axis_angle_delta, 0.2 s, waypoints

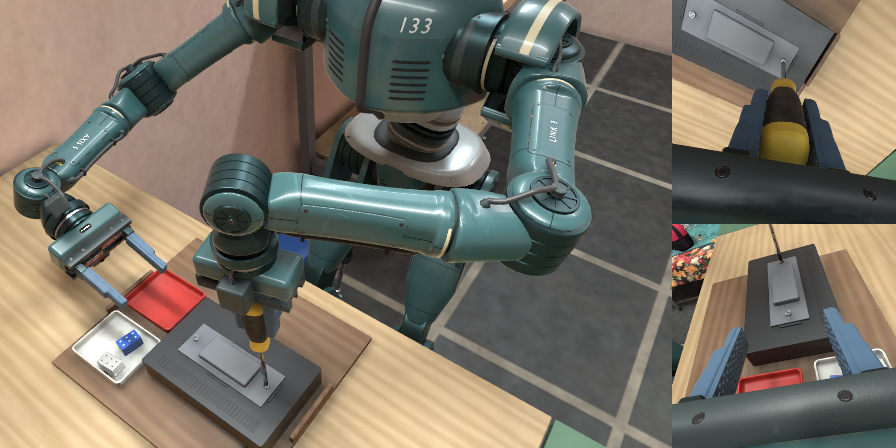R 530 -143 133, -1 93 -37, 100 0 -1, 66. L 521 86 211, 1 0 -100, -25 97 0, 29. Base. Camera 781 375 773, -58 -39 -72, -56 83 0

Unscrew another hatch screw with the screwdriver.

right position: 0.0 0.0 0.0; rotation: -0.85 -0.36 -0.38 0.4
left position: 0.2 -0.2 -0.2; rotation: -0.01 0.01 1.00 38.9; gripper: 0.0
base: 0.1 -0.1 0.0
